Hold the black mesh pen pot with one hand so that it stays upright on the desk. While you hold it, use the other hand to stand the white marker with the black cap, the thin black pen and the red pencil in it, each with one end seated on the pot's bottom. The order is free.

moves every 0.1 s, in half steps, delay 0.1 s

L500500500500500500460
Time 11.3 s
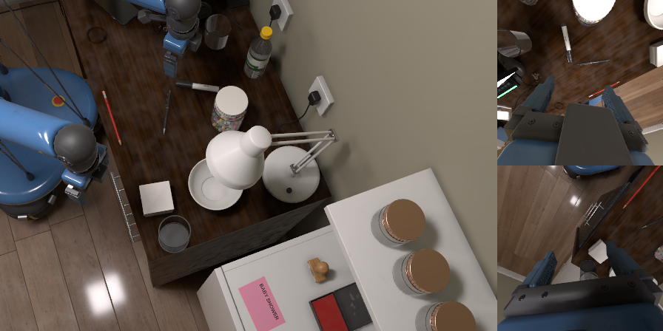C569 R457791334500600500540500591094e389756367 L504791417500600500460500408094e438752457

R506504498506506498500 L493500498499502498460
R513512496513514494500 L484502497497506497460
R523518492520526489500 L475504494495510497460
R531520492528534484500 L466506488492512496463
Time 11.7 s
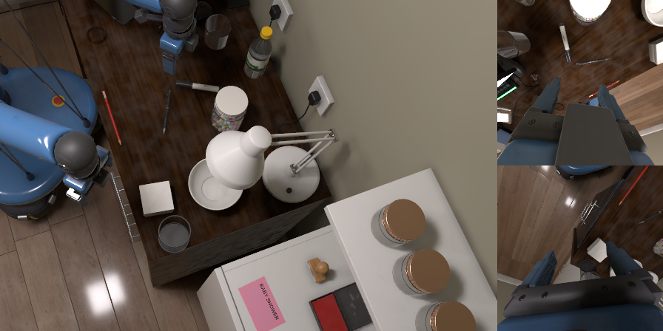C569 R460794333505600509550490586094e389755364 L501792417502600498456499410058e435754459

R538514494535540480500 L461504486491516492500
R543504496539546478500 L457502485490520491500
R546492497542548480500 L458500487489522491500
R546484499542546481500 L458500487489522491500
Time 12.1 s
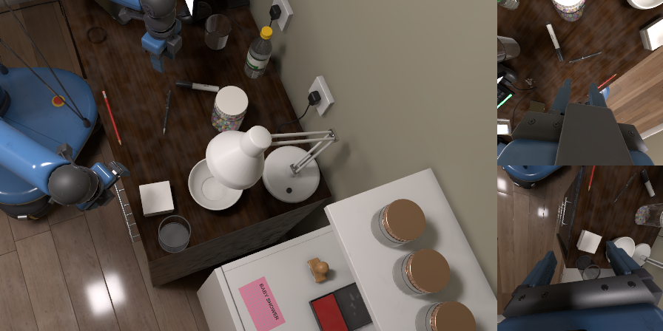C569 R470795332526591532571460558094e390754359 L493792413507599490443496418036e426758463

R546478497545544485500 L458498487489520491500
R544472493546544487500 L459496486489520491500
R541466490547544488500 L460492488489522491500
R538462487549542490500 L461490490490522491500
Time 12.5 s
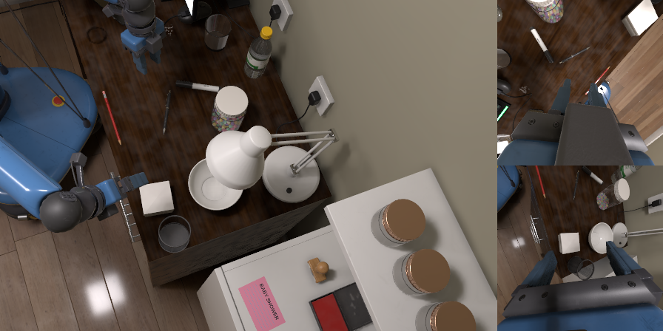C569 R478790331546576547578441520094e390753355 L484792411511598481432494427036e419760467

R539458483550542492500 L459488491490522491500
R538456481552540493500 L458488489489520491500
R535456478553538495500 L459486493489520491500
R533454472554536497500 L458484495490520491500
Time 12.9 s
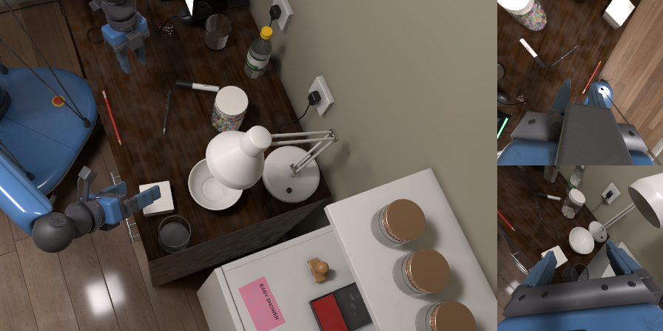C569 R487781327566552555573439470094e390751350 L476789408515595471421494439036e411762472

R531454468554536497500 L456480496490520489500
R530456464554534497500 L457480498490518489500
R530458463556534498500 L456478500490518491500
R530460463556532498500 L454476501491518492500
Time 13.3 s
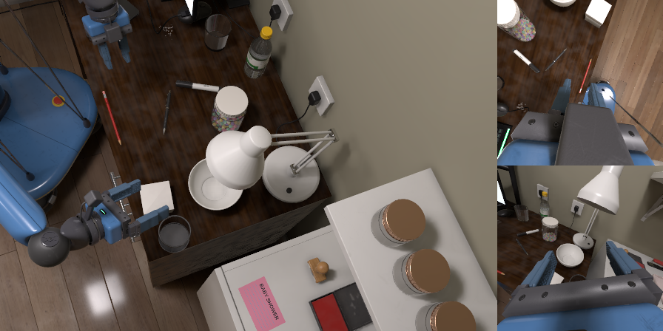C569 R495770319583525550556463426094e391749346 L465784408518590461411497454036e401763480

R528468465554528499500 L457478504491514492500
R526476470548526499500 L462480506492512494500
R523486480538522500500 L470484506494510496500
R517492488528516501500 L479488505497506497500
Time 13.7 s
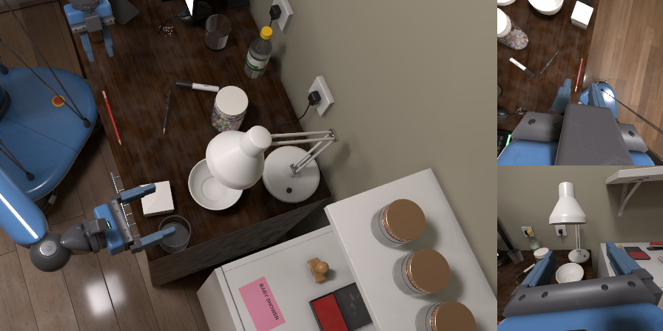C569 R501765312592508539540493408094e392748346 L456779409518587454407499463036e394763486

R511496494515508501500 L487492504497504499500
R504500499
L500500500500500500500
hold
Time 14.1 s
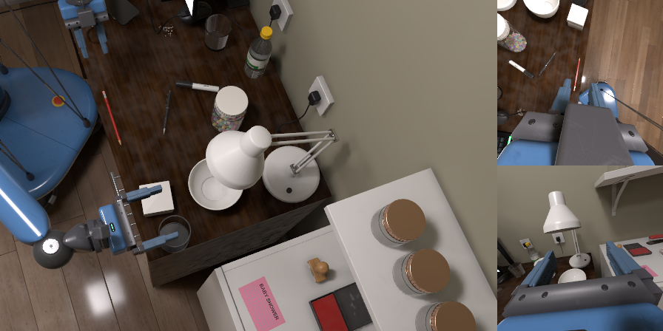C569 R502764311593506536536500407094e392748346 L455778409518586453407500464036e393763487

hold
R500502500 L500502500
R500510500e500512500 L500510500e500512500
R500520500e499524503 L498522501e500524500
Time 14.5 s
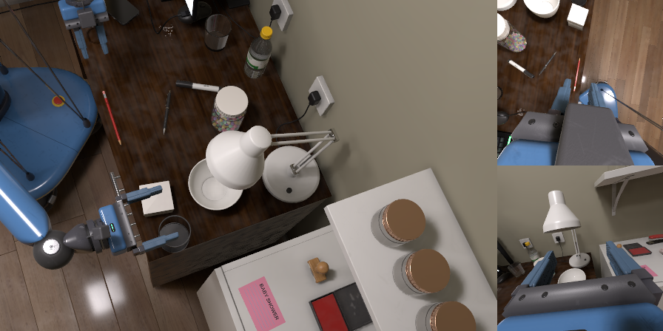C569 R502765311593506536536500407094e392749346 L455780409518586453407500464036e393763487

R500532500e499536503 L498532501e500534500
R500540500e500540500 L500540500e500540500
R500548500e500542500 L500548500e499542503
R500552500e502540499 L500554500e497542503
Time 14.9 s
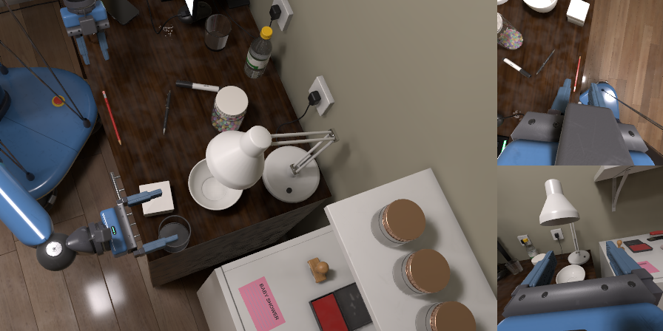C569 R502773311593506536536500407094e392755346 L455787409518587453407500464036e393770488

R500546500e500542500 L500548500e499542503
R500540500e498542501 L500540500e502542499
R500540500e498542501 L500538500e502542499
R500542500e498542501 L500540500e500542500
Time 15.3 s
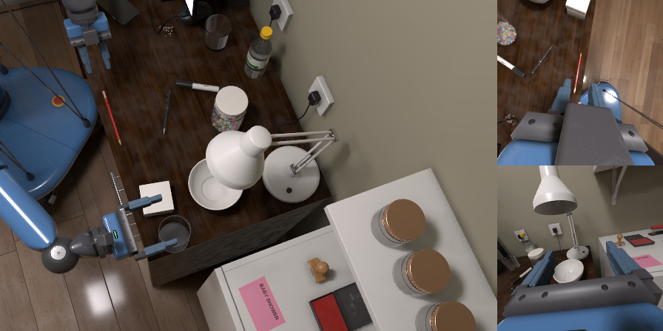C569 R502783311593506536536500407094e392764346 L455798409518587453407500464036e393779488

R500542500e498542501 L500542500e500542500
R500542500e498542501 L500542500e500542500
R500540500e498542501 L500542500e500542500
R500540500e498542501 L500540500e500542500
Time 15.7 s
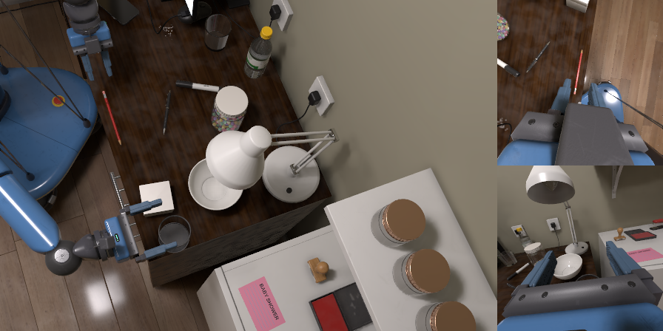C569 R502794311593506536536500407094e392776346 L455808409518587453407500464036e393791488

R500540500e498542501 L500540500e500542500
R498540501e498542501 L500540500e500542500
R500540500e498542501 L500542500e500540500
R500542500e500542500 L500540500e500540500
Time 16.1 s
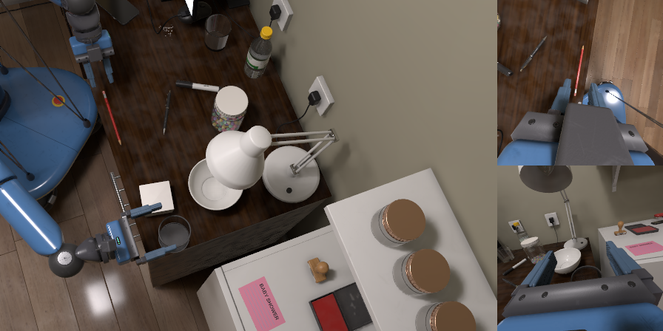C569 R502803311593506536536500407094e392785346 L455818409518586453407500464036e393800488

R500540500e500542500 L498538501e500540500
R500540500e498542501 L498538501e500540500
R500538500e499542503 L500540500e500540500
R500534500e499542503 L500534500e503542497
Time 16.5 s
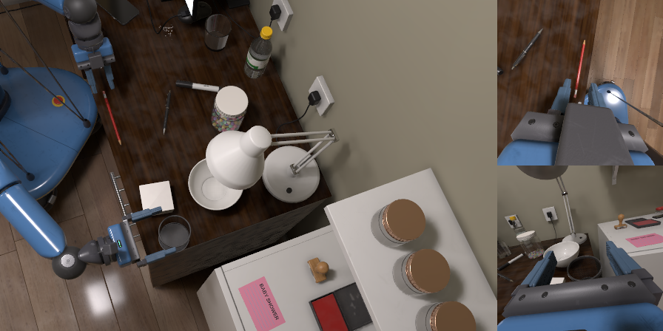C569 R502812311593506536536500407094e392795346 L455827409518587453407500464036e393809488

R500524500e497540503 L500524500e504538494
R500512500e499524503 L500512500e503522497
hold
hold
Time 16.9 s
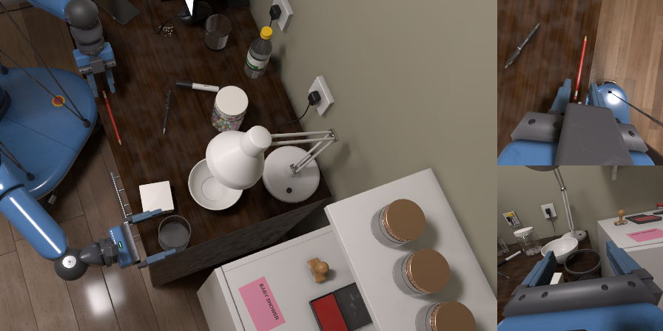C569 R502815311593506536536500407094e392800346 L455830409518586453407500464036e393814487

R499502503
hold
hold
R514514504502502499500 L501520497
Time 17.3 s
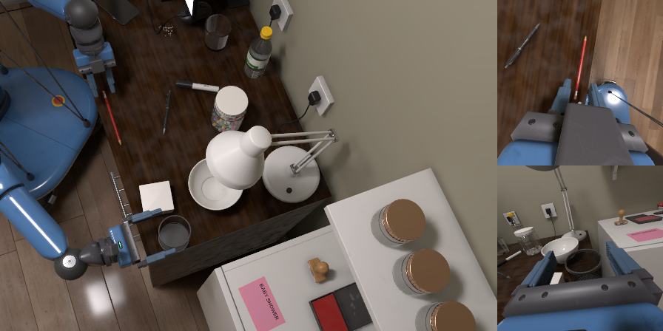C569 R502816311593506536536500407094e392800346 L455830409518587453407500464036e393814487

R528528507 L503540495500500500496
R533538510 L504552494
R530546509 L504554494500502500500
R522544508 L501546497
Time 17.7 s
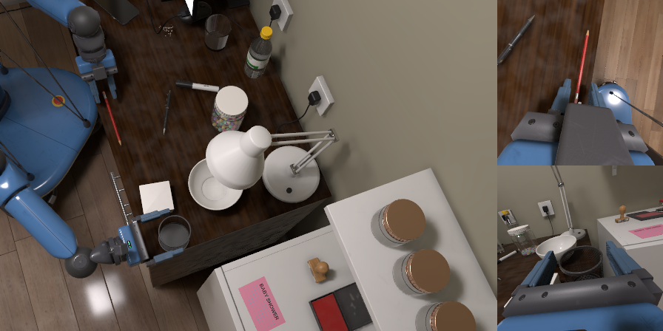C569 R508822313593505536536500407094e396797345 L455839408517587453407500464036e392814489

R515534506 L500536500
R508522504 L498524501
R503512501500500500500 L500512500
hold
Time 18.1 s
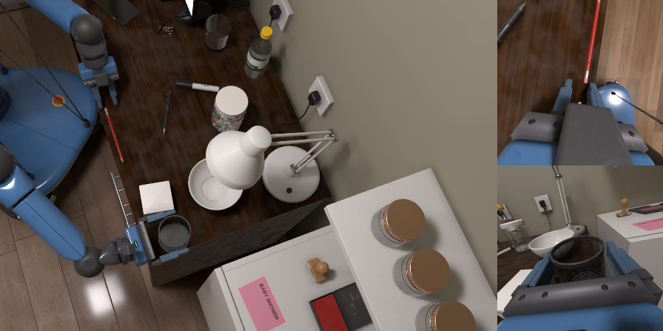C569 R511829314593505536536500407094e402791341 L456845408518586453406500465032e390814490

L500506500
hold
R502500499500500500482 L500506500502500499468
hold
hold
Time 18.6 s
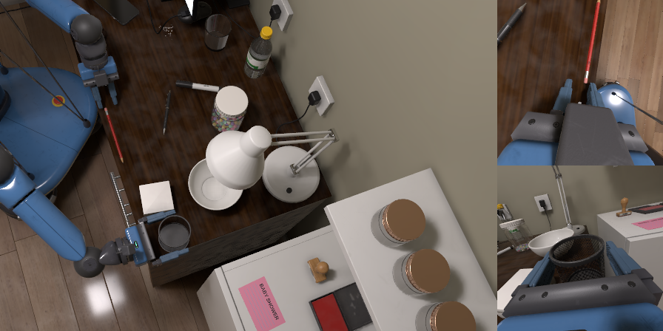C569 R511829314593505536536500407094e402791341 L456845408518586453406500465032e390814490

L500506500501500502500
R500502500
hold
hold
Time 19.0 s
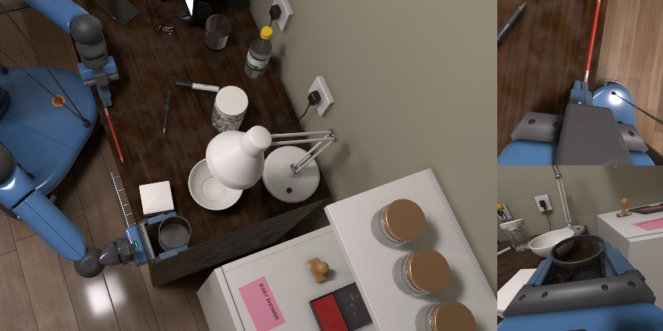C569 R511829314593505536536500407082e402791341 L456845408517587453406500465000e390814490

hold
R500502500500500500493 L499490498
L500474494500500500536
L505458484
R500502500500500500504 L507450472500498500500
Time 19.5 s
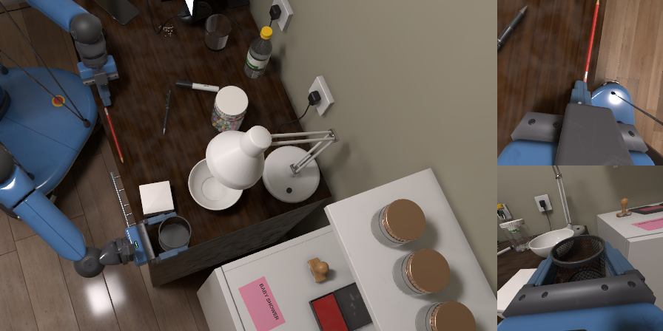C569 R511829314593505536536500407082e402791341 L455843407517587453406500465000e391814489

L510454461
L510466454
L508480461
L507490472
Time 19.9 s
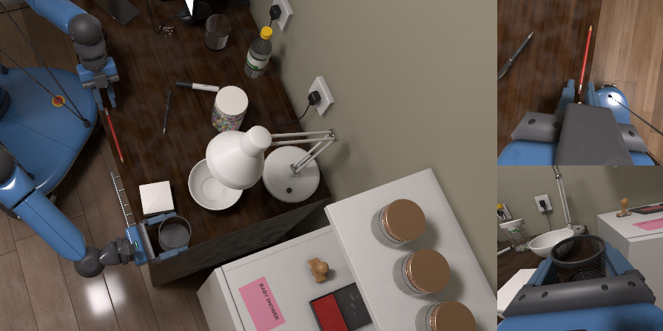C569 R511829314593505536536500407082e402791341 L457833399518587454407500464031e399815482

L504496486
hold
hold
hold
hold
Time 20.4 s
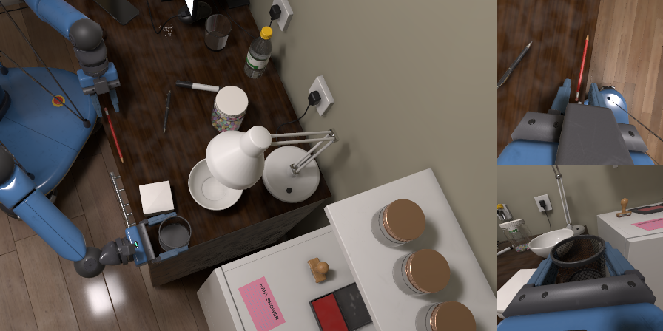C569 R511829314593505536536500407082e402791341 L458832396518587453407500464036e401815479

hold
L499526496500500500496
L497552492
L498556494
L501544497
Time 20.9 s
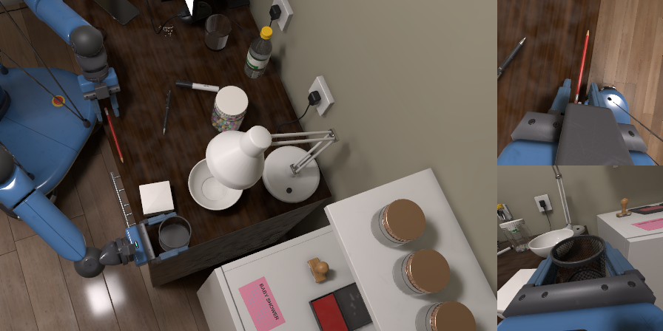C569 R511829314593505536536500407082e402791341 L458839395518587454407500464036e400815480

L500530500
L500518500
hold
hold
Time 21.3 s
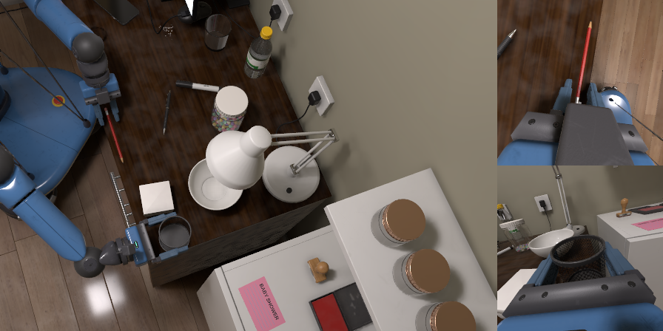C569 R511829314593505536536500407082e402791341 L458845395518587453407500464032e399815482

L500500500500500500468
hold
hold
hold
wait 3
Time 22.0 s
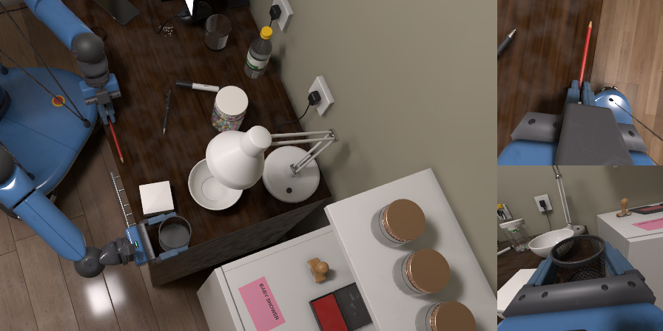C569 R511829314593505536536500407082e402791341 L458845395518587453407500464006e399815482

hold
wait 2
L501474497
L504448494499502498500
L509428484504512492500
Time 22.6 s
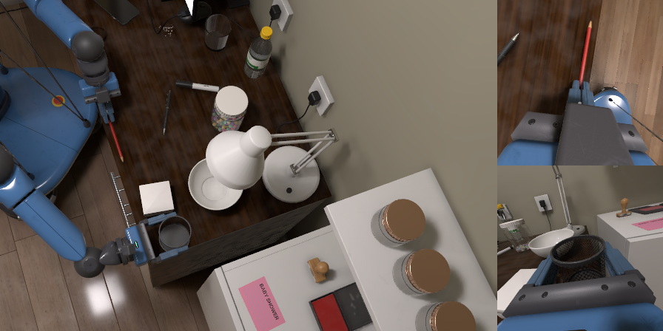C569 R511829314593505536536500407082e402791341 L458841394518586453407500464006e399815482

L518416473507522483500
L527416461510532473500
L532424451514542468500
L534432444516546465500
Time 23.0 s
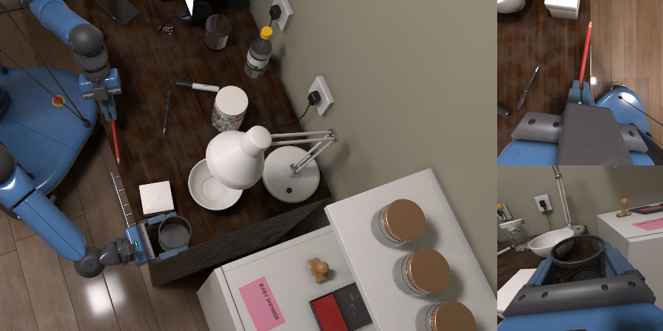C569 R511829314593505536536500407082e402791341 L463824388522586454403517484006e407814472

L537438441515546463500
L539444440517546463500
L538448438517546463500
L540452436517546463500
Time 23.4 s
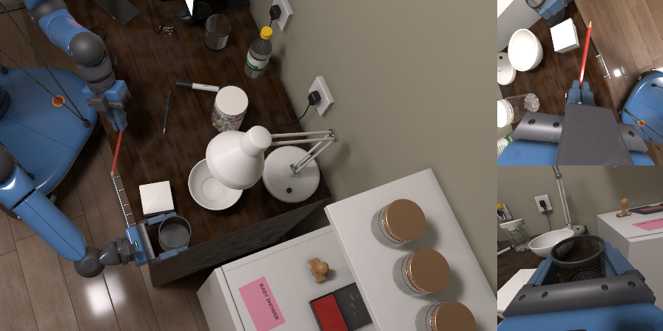C569 R511829314593505536536500407082e402791341 L471810375530585456412542522006e417810455

L542454437519546462500
L540456436519546464500
L539456434519546464500
L541460433521544463500
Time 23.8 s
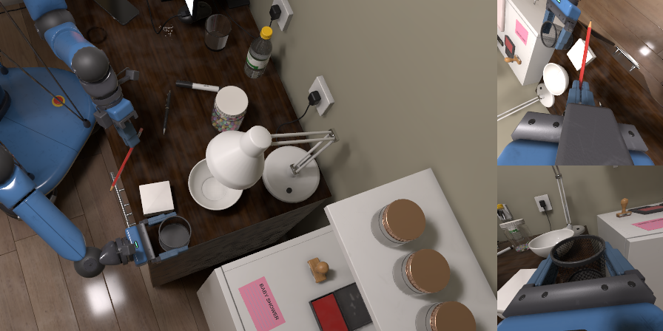C569 R511829314593505536536500407082e402791341 L480800360538582456440558556006e424803441

L543462433521544463500
L543464433524546464500
L543466433524546464500
L542468431524544464500
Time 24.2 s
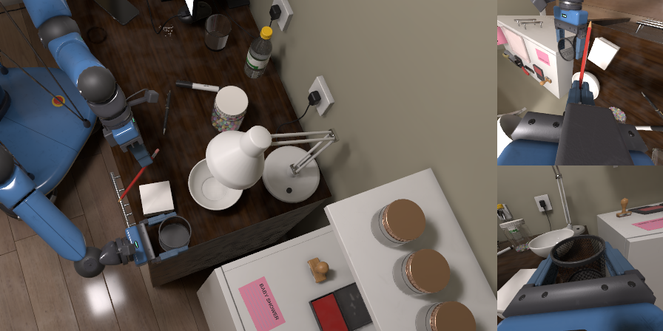C569 R511829314593505536536500407082e402791341 L489792345545578456480556580006e430793429

L544470430526544464500
L544474430526544464500
L546478430526542464500
L545482428528542463500
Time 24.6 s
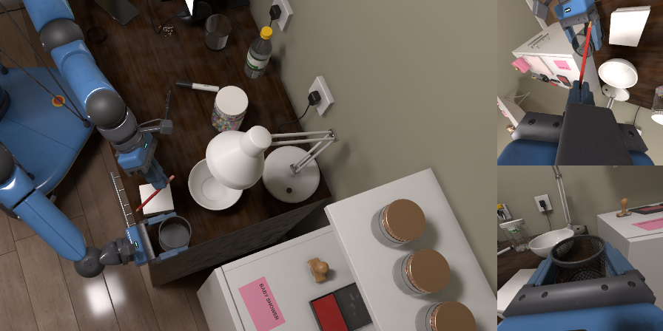C569 R511829314593505536536500407082e402791341 L499786330551574456522538590006e434782419

L545486428528542465500
L544492430523538469500
L540498438520530472500
L530502452514522480500
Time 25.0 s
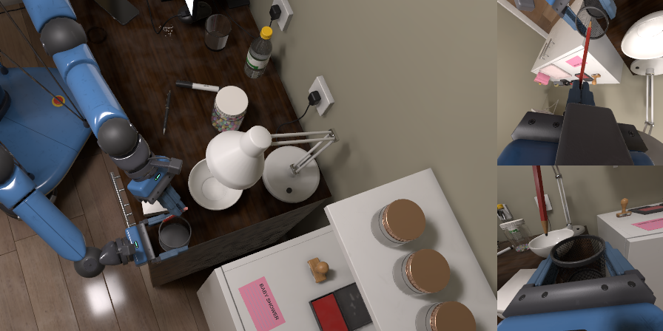C569 R511829314593505536536500407082e402791341 L510783313556569455557507582006e440762408

L520502466510516486500
L513504481
hold
hold
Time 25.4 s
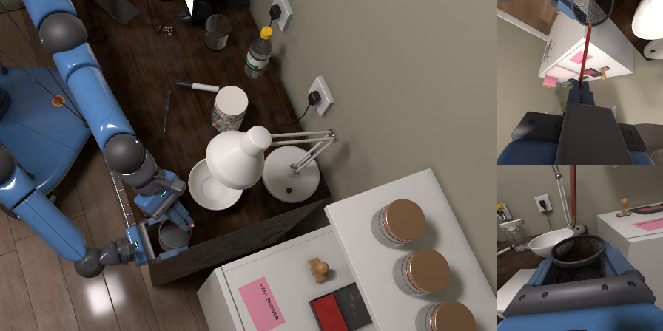C569 R511829314593505536536500407082e402791341 L512784308557568454563500578006e441754405

hold
L499520503
L496542506503502501500
L494562506
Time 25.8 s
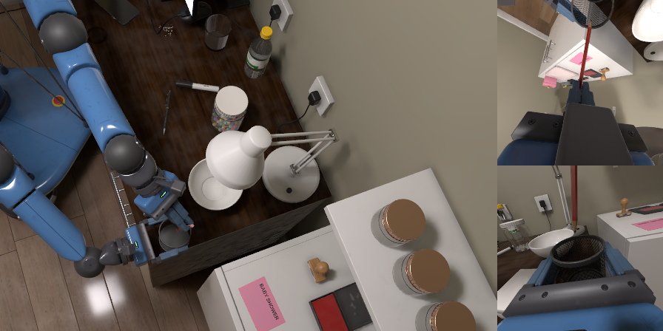C569 R511829314593505536536500407082e402791341 L512787308557568454563500578006e441755405

L492574507500500500500
L489580510
L487578511
L489564510
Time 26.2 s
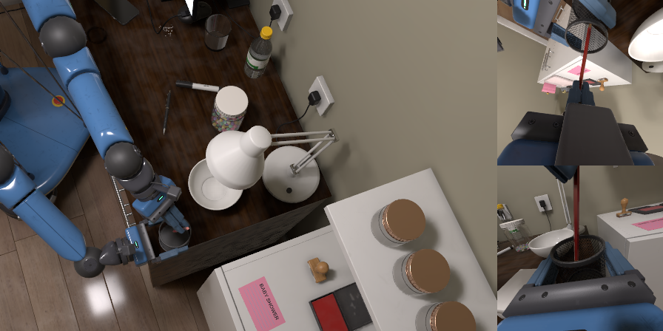C569 R511829314593505536536500407082e402791341 L510805311557568454563500578006e439764408

L490550508
L493534504
L497522503
hold
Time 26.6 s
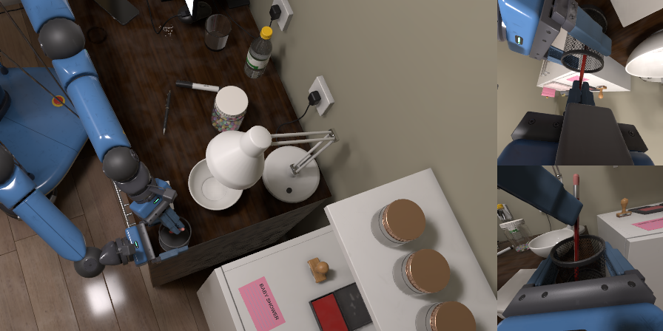C569 R511829314593505536536500407082e402791341 L508813312557568454563500578006e438767409

L500502500
hold
hold
L500500500500500500512
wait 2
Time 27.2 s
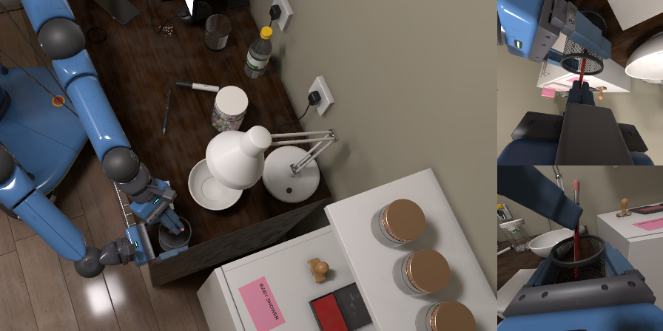C569 R511829314593505536536500407082e402791341 L508814312557568454563500578006e438767409

hold
hold
hold
hold
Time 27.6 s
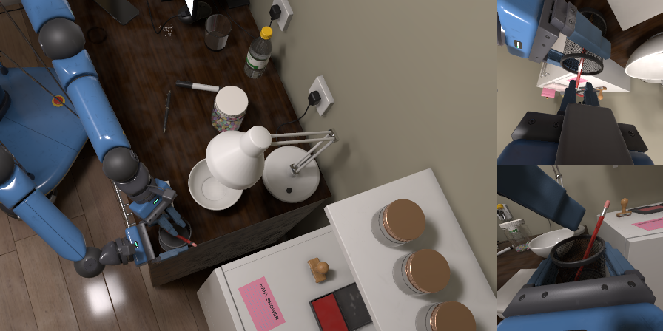C569 R511829314593505536536500407082e402791341 L508814312557568454563500578018e438767409

L491486516
L481474538500500500528
L478476566501498502500
L484480590501494502500
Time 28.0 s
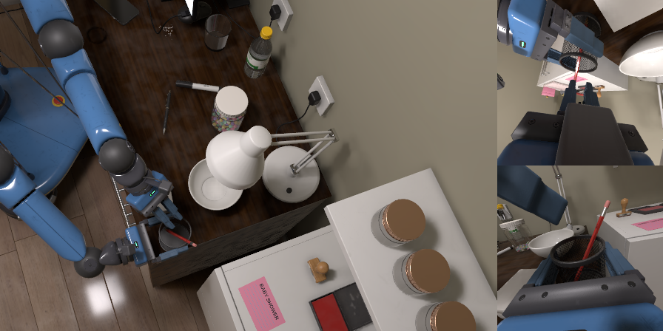C569 R511829314593505536536500407082e403791341 L505809320557569455563500578018e434780417

L490488609501490504500
L497496623504486507500
L502506632507482508500
L505510633507480508500
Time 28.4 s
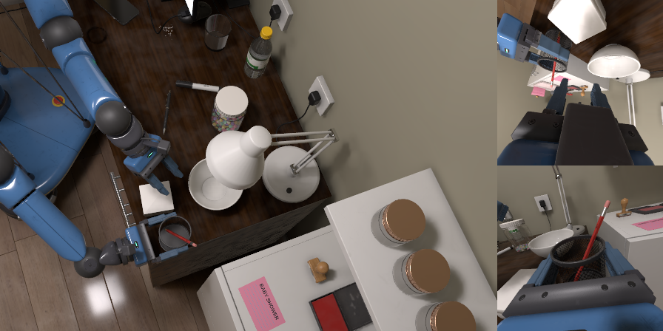C569 R511829314593505536536500407082e402791341 L504808346558572462555501584046e430795432

L507514633504480507500
L509518634505480509500
L511522633505480509500
L513524631505480509500
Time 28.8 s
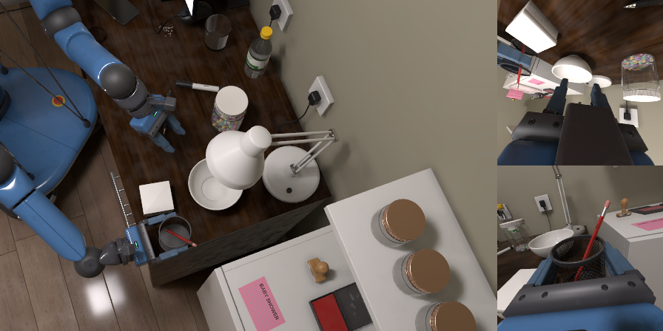C569 R511829314593505536536500407082e402791341 L505811375558576472542501591046e427804447

L513528631506478511500
L513530631506476511500
L514536628504476511500
L513540626504476511500
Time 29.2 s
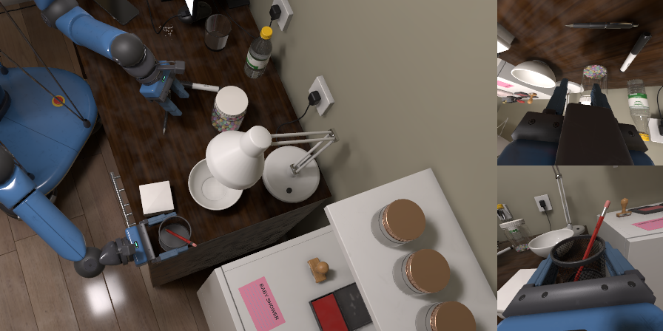C569 R511829314593505536536500407082e402791341 L507817400556581483528501596046e424808456

L511542614504476511500
L509544596503478509500
L506542568503482508500
L503536541503486508500
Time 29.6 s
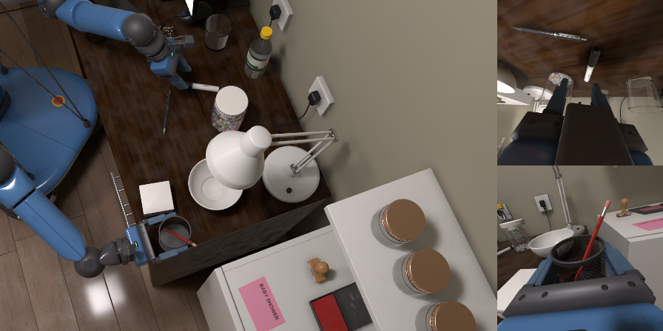C569 R511829314593505536536500407082e402791341 L510826423552585493512501599046e420811466

L502522518501492504500
L502508506
hold
hold
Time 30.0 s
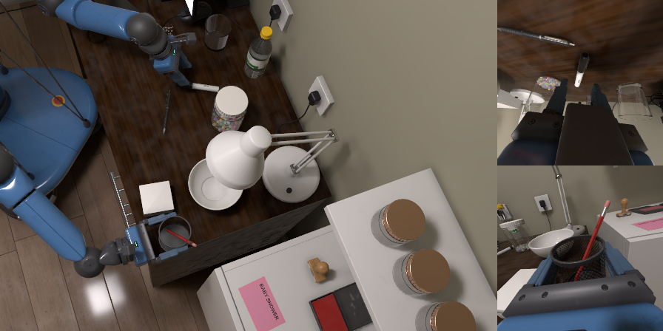C569 R511829314593505536536500407082e402791341 L510830427550587496507500600046e419812468

L499500498
hold
hold
L501500497
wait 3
L498516501
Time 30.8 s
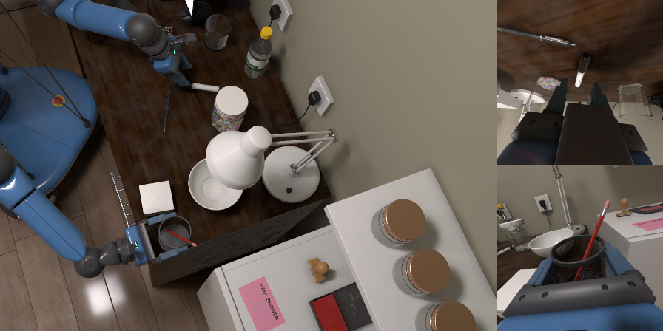C569 R511829314593505536536500407082e402791341 L510830427550587496507500600046e419812468

L499534503500500500496
L499546503
L499552503
L498544501
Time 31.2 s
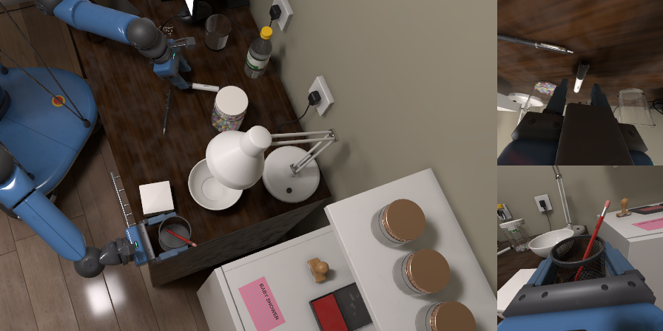C569 R511829314593505536536500407082e402791341 L510837427550587496507500600046e417813470

L500532500
L500520500
L500510500
L500504500
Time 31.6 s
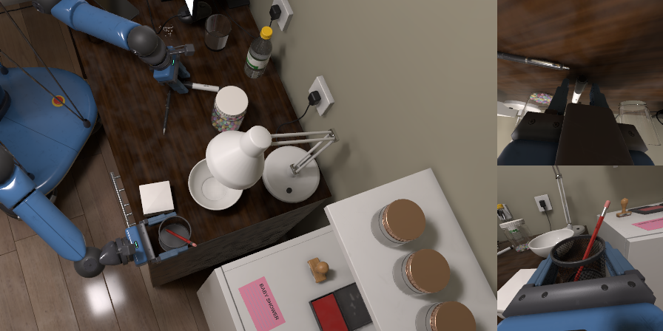C569 R511829314593505536536500407082e402791341 L510844427550587496507500600042e415813471

L500502500
L500500500501500502460
L500500500501500502460
L500500500500500500460
